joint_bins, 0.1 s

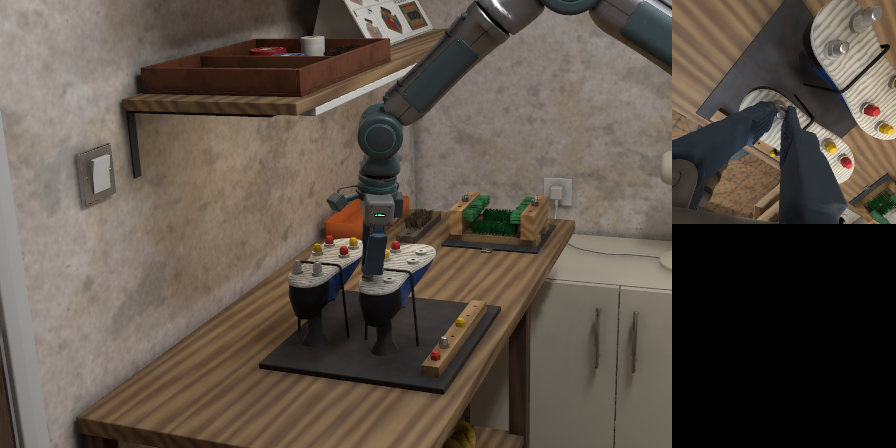R joints 3 48 86 -11 39 172, 687 -65 992, 11 -13 -99, 22 -96 15, 12. Torso joints 303. Camera 476 1542 1557, 16 -94 -29, -99 -15 -5

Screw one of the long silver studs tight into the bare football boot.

130 130 122 137 133 119 66 128
